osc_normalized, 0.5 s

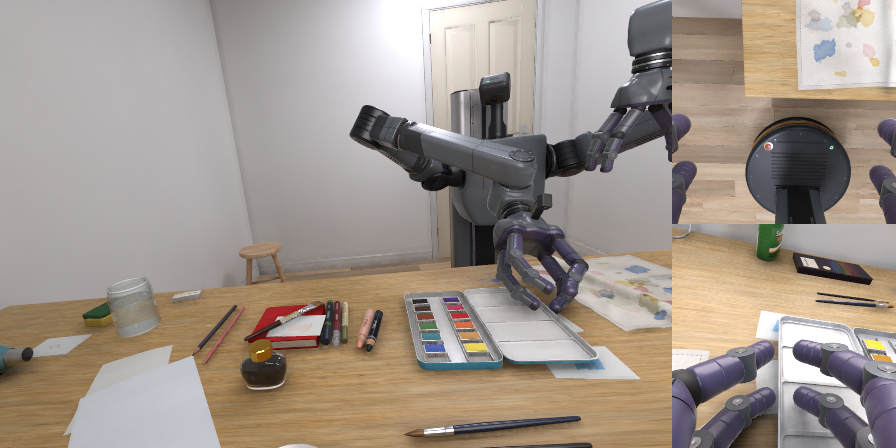R 769 -235 39, 87 -17 -46, -7 -97 22, 14, tips 22 -16 176, 22 17 176, -22 17 176, -22 -17 176. L 527 92 207, 0 0 -100, 0 -100 0, 151, tips 22 88 176, 22 -88 176, -22 -88 176, -22 88 176. Camera 1244 -528 298, -97 -7 -22, -5 99 -11

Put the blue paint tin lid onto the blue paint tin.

[0.003, -0.002, -0.030, 0.000, 0.000, 0.000, 1.00, 0.000, 0.047, 0.000, 0.000, -0.043, 0.001, 0.000, -0.043, 0.001, 0.000, 0.009, 0.001, 0.000, -0.001, 0.000, 0.000, 0.000, 0.000, -1.00, 0.000, 0.000, 0.000, 0.000, 0.000, 0.000, 0.000, 0.000, 0.000, 0.000, 0.000, 0.000]
